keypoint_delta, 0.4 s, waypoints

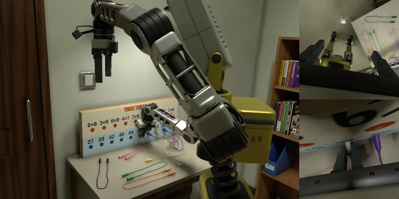R -30 599 1461, -24 90 36, 82 -1 57, 11. L -148 144 860, 0 100 0, 9 0 100, 110. Base. Camera 668, 1 25 97, 100 -3 0

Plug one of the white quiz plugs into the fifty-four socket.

R503502496503496514485496502 L497502504501500499501499499 B500500500
